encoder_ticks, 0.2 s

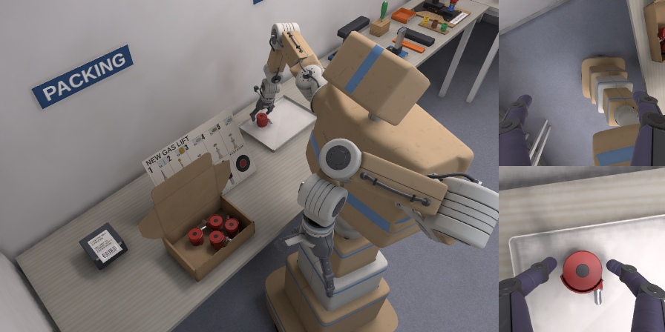R joints 59 103 -141 88 -1 -11 -110, 8 -721 52, 5 -34 -94, -99 -16 0, 64, tips 0 -41 146, 0 40 146. L joints 152 25 -118 101 -84 53 -115, 334 237 495, 0 0 -100, 0 -100 0, 126, tips 0 75 146, 0 -74 147. Torso joints 565. Base. Camera 602 569 1276, -25 -62 -74, -91 41 -4
2719,3216,442,3054,2037,1924,791,64,0,-41,146,0,40,146,3773,2330,703,3200,1092,2649,740,126,0,75,146,0,-74,147,565,0,0,2048

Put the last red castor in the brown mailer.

2719,3213,439,3052,2039,1924,795,64,0,-41,146,0,40,146,3773,2330,703,3200,1092,2649,740,126,0,75,146,0,-74,147,565,0,0,2048
